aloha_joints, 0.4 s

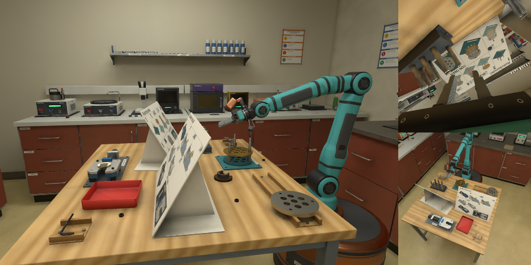R joints -15 -16 125 -2 2 24, 660 160 1009, 90 24 -36, -11 93 35, 35. Base. Camera 587 1414 1262, 15 -96 -23, -99 -15 0
[-0.261, -0.284, 2.184, -0.032, 0.034, 0.416, 0.32, 0.000, 0.000, 0.000]

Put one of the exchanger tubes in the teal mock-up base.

[-0.181, -0.182, 2.015, 0.017, 0.346, -0.015, 0.32, 0.000, 0.000, 0.000]
